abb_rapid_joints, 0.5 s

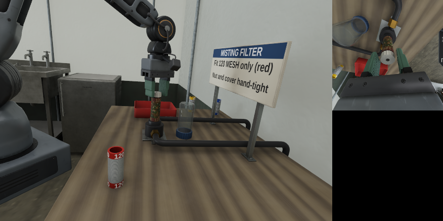R joints 34 13 107 0 60 77, 406 -230 155, 0 0 -100, -94 34 0, 43. Torso joints 467. Base. Camera -89 -548 264, 84 47 -28, 51 -86 8
MoveAbsJ [33.5,12.9,106.7,0.0,60.5,76.6], vmax, fine, tool0;
g_MoveTo 42.7;
Set_torso [466.7];
Set_base [0.0,0.0,0.0];

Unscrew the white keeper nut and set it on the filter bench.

MoveAbsJ [33.5,12.9,106.7,0.0,60.5,90.1], vmax, fine, tool0;
g_MoveTo 20.7;
Set_base [0.2,0.0,0.0];
